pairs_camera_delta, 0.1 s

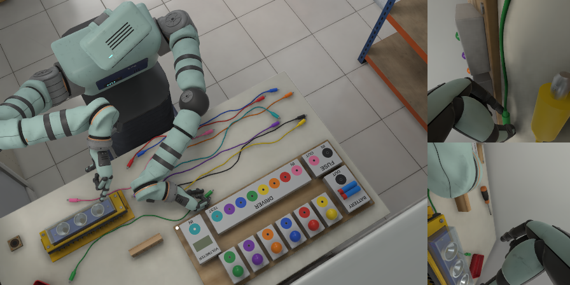R -327 114 1200, -52 63 57, 49 77 -40, 61, tips 13 -11 103, 13 89 104, 5 37 63. L -29 166 1373, 63 -21 75, -66 -66 36, 10, tips 13 -23 104, 13 -55 105, 5 -37 62. Base. Camera 2180, -1 -39 -92

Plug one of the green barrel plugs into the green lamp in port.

R: position x=+0 y=+0 z=+0 rotation rx=+0.0 ry=-0.1 rz=+0.0 grip=-1 thumb thumb_x=+0 thumb_y=+0 thumb_z=+0 index index_x=+0 index_y=+0 index_z=+0 middle middle_x=+0 middle_y=+0 middle_z=+0 | L: position x=+0 y=+0 z=+1 rotation rx=+0.2 ry=+0.0 rz=+0.1 grip=-1 thumb thumb_x=+0 thumb_y=+0 thumb_z=+0 index index_x=-1 index_y=+0 index_z=+0 middle middle_x=-1 middle_y=+0 middle_z=+0 | base forward=+0 left=+0 turn_left=+0.0
